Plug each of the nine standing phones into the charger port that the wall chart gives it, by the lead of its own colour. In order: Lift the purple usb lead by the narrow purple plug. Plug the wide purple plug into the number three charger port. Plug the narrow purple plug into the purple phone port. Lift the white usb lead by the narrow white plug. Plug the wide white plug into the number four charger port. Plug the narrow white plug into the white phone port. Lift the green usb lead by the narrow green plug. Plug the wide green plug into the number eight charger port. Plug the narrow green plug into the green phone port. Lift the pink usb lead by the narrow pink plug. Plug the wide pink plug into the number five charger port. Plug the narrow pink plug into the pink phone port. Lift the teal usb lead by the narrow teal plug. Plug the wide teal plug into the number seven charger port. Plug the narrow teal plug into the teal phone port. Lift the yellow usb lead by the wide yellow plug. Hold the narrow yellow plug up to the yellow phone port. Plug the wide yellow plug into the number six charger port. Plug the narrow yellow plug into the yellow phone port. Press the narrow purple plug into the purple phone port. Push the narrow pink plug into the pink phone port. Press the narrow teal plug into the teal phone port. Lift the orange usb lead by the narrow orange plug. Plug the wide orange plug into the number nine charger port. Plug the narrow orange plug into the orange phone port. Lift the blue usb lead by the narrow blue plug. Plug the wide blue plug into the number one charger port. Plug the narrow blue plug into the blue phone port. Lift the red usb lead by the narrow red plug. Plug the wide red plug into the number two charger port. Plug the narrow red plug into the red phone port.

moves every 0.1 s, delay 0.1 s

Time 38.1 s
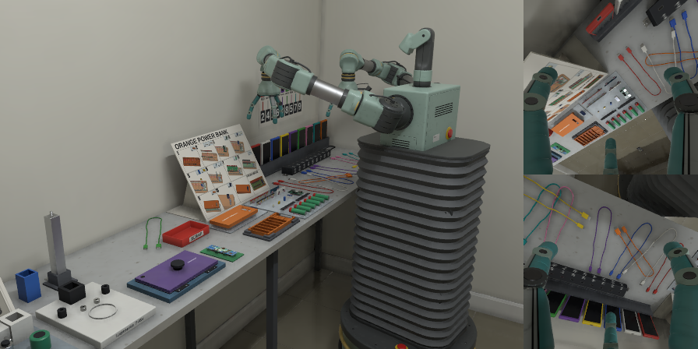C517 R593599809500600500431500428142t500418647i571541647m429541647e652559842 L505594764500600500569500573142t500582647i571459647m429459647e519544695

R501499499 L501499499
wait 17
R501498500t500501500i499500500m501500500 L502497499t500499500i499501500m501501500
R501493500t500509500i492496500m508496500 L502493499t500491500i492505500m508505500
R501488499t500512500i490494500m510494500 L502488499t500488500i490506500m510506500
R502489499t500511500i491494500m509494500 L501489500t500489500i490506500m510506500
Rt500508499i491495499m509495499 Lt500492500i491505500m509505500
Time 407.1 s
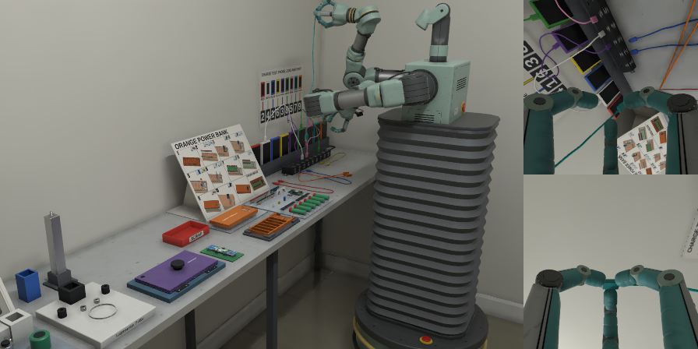C517 R555492807417493555467586461015t500484633i513507632m486507632e601557805 L571608796439568541557573462036t500526633i523487633m477487633e551575732

hold
hold
hold
hold
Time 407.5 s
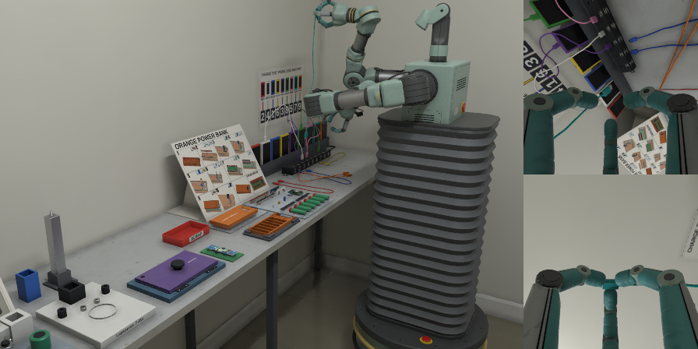C517 R555492807417493555467586461015t500484633i513507632m486507632e601557805 L571608796439568541557573462036t500526633i523487633m477487633e551575732

hold
hold
hold
hold
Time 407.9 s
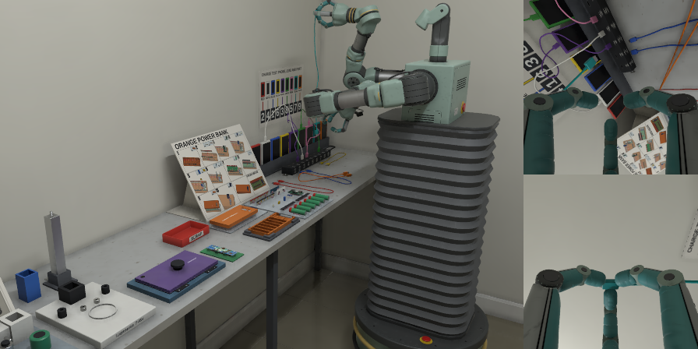C517 R555492807417493555467586461015t500484633i513507632m486507632e601557805 L571608796439568541557573462036t500526633i523487633m477487633e551575732

hold
hold
hold
hold
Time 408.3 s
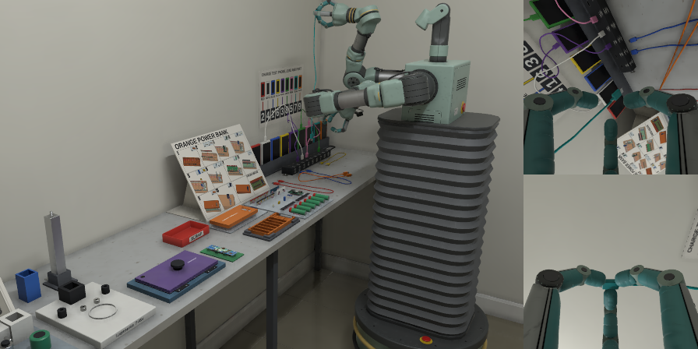C517 R555492807417493555467586461015t500484633i513507632m486507632e601557805 L571608796439568541557573462036t500526633i523487633m477487633e551575732

hold
hold
hold
hold
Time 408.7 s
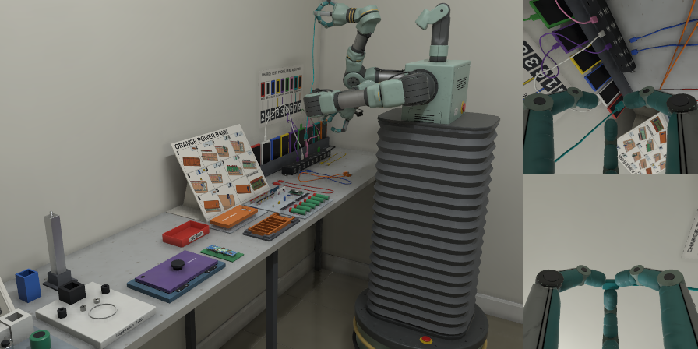C517 R555492807417493555467586461015t500484633i513507632m486507632e601557805 L571608796439568541557573462036t500526633i523487633m477487633e551575732

hold
hold
hold
hold
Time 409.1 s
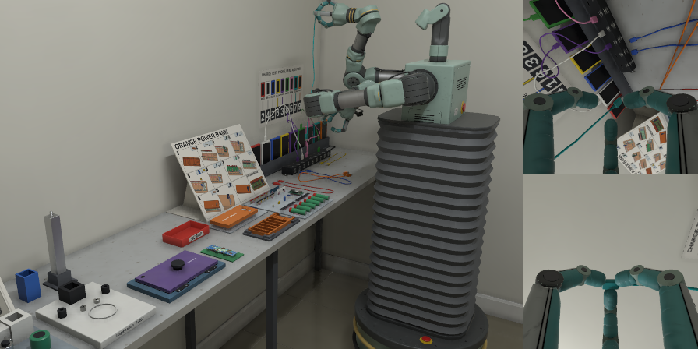C517 R555492807417493555467586461015t500484633i513507632m486507632e601557805 L571608796439568541557573462036t500526633i523487633m477487633e551575732

hold
hold
hold
hold
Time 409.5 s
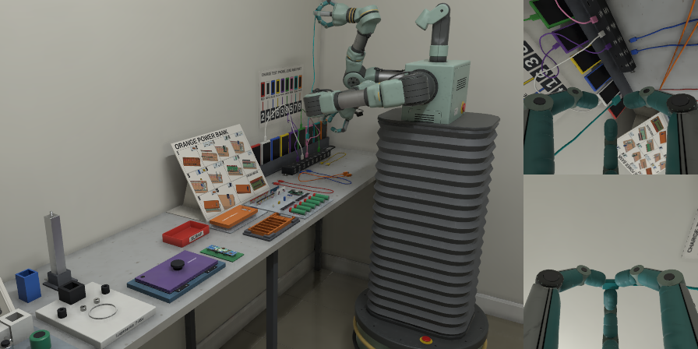C517 R555492807417493555467586461015t500484633i513507632m486507632e601557805 L571608796439568541557573462036t500526633i523487633m477487633e551575732

hold
hold
hold
hold
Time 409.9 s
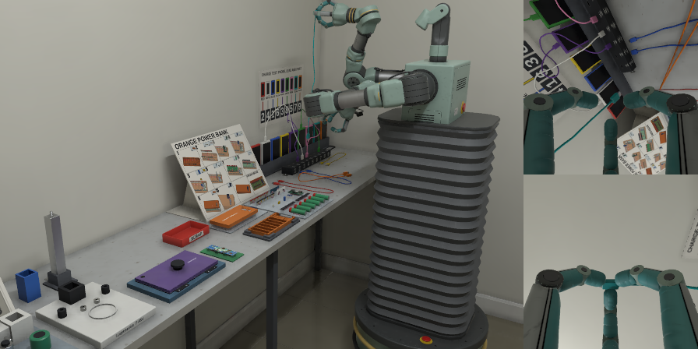C517 R555492807417493555467586461015t500484633i513507632m486507632e601557805 L571608796439568541557573462036t500526633i523487633m477487633e551575732

hold
hold
hold
hold
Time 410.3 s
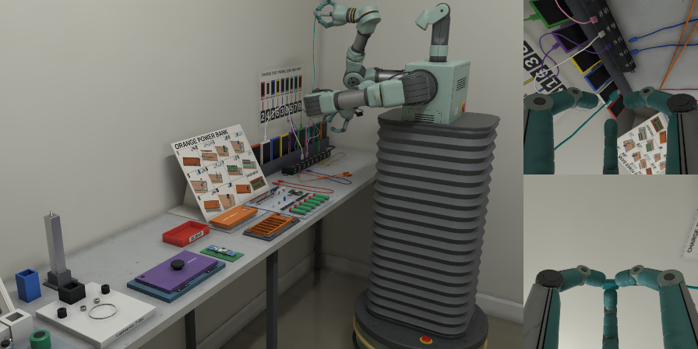C517 R555492807417493555467586461015t500484633i513507632m486507632e601557805 L571608796439568541557573462036t500526633i523487633m477487633e551575732

hold
hold
hold
hold
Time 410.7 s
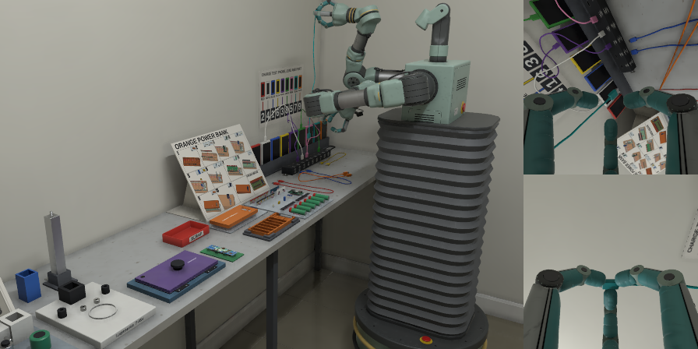C517 R555492807417493555467586461015t500484633i513507632m486507632e601557805 L571608796439568541557573462036t500526633i523487633m477487633e551575732

hold
hold
hold
hold
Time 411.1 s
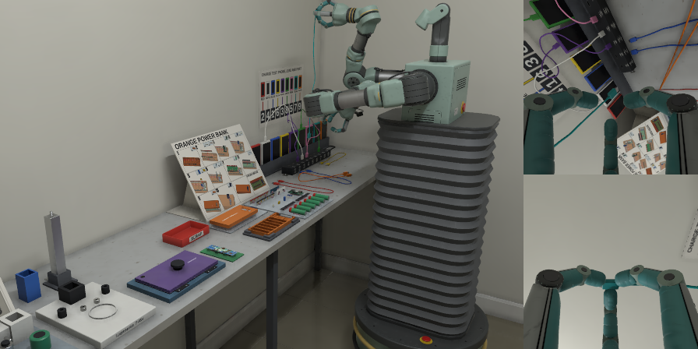C517 R555492807417493555467586461015t500484633i513507632m486507632e601557805 L571608796439568541557573462036t500526633i523487633m477487633e551575732

Rm510491492
hold
hold
hold
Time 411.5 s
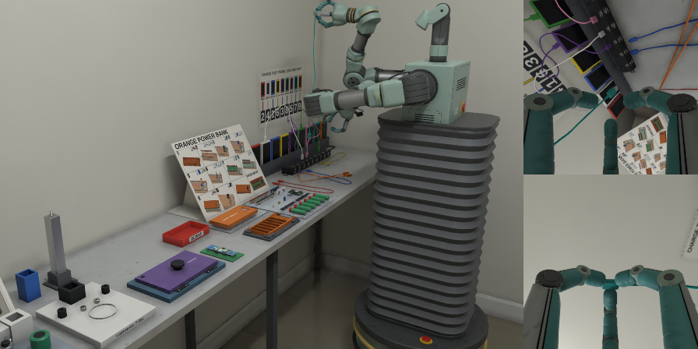C517 R555492807417493555467586461015t500484633i513507632m486507632e601557805 L571608796439568541557573462036t500526633i523487633m477487633e551575732

hold
hold
hold
hold
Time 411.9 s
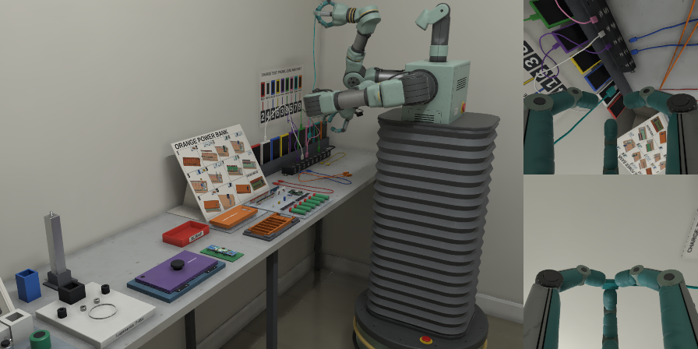C517 R555492807417493555467586461015t500484633i513507632m486507632e601557805 L571608796439568541557573462036t500526633i523487633m477487633e551575732

hold
hold
hold
hold
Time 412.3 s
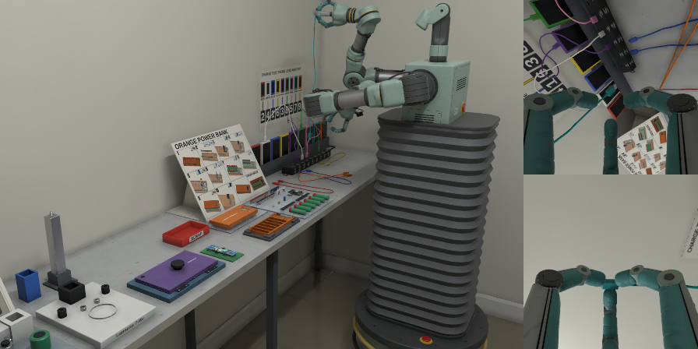C517 R555492807417493555467586461015t500484633i513507632m486507632e601557805 L571608796439568541557573462036t500526633i523487633m477487633e551575732

hold
hold
hold
hold
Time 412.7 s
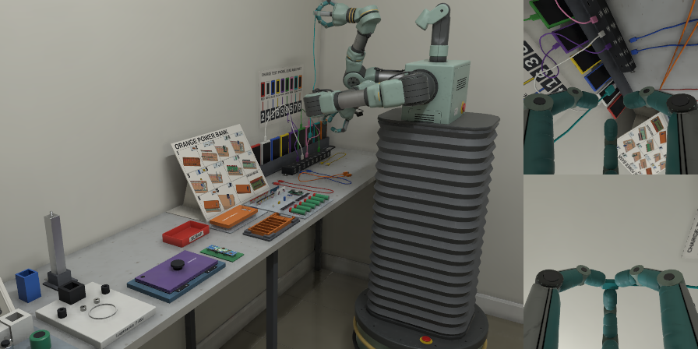C517 R555492807417493555467586461015t500484633i513507632m486507632e601557805 L571608796439568541557573462036t500526633i523487633m477487633e551575732

hold
L501499499
L498502500500501501500
L493505502500502501500e500520490
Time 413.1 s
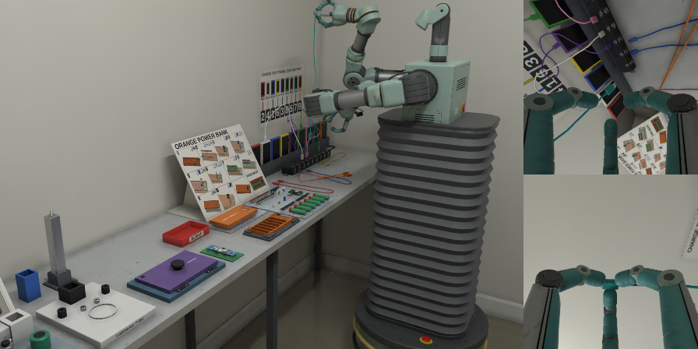C517 R555492807417493555467586461015t500484633i513507632m486507632e601557805 L570609796439568541557573462036t500526633i523487633m477487633e551576731

L487510504500504502500e499528483
Rt500510492 L482514506500506502500
L479516506500507503500
L478517506500507503500
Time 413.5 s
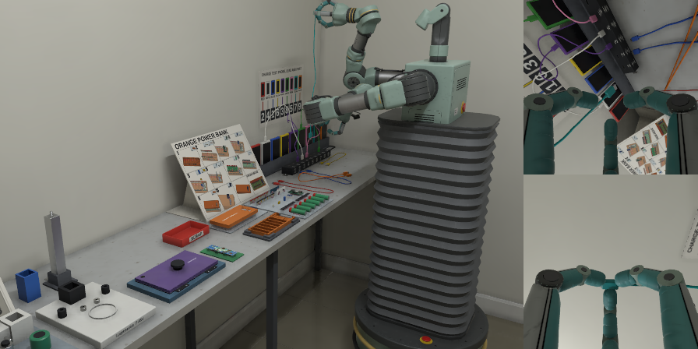C517 R555492807417493555467586461015t500484633i513507632m486507632e601557805 L565613798440567543554574459036t500526633i523487633m477487633e551587725

L478517506500506504500
L479516507500507504500e497514479
L482513506500506503500e497510483
L486510504500505502500
